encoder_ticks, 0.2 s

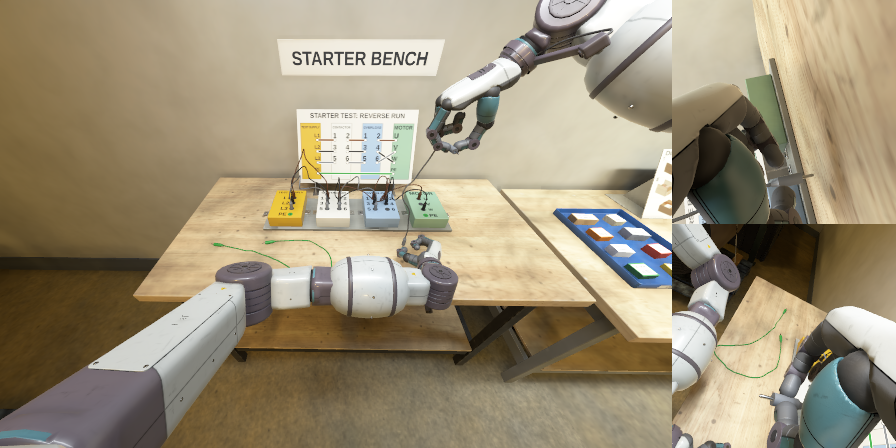R joints 115 59 -77 97 123 -82 -41, 650 -250 404, -6 1 -100, 12 99 0, 0, tips 25 44 133, 28 70 135, 9 56 79. L joints 74 3 -91 91 -17 -80 16, 699 -247 38, 79 45 -42, -52 85 -5, 11, tips 24 -36 133, 26 -80 135, 9 -55 93. Torso joints 507. Base. Head 0 43. Camera 180 0 623, 73 0 -68, 0 -100 0
3351,2723,1172,3151,3443,1118,1586,0,25,44,133,28,70,135,9,56,79,2888,2078,1012,3087,1850,1133,2234,11,24,-36,133,26,-80,135,9,-55,93,507,0,0,2048,2047,2537

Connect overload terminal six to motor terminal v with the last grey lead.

3351,2723,1172,3151,3443,1118,1585,0,26,53,129,29,61,131,9,56,79,2890,2072,1016,3069,1852,1145,2234,11,24,-36,133,26,-81,136,9,-54,92,507,0,0,2048,2048,2537
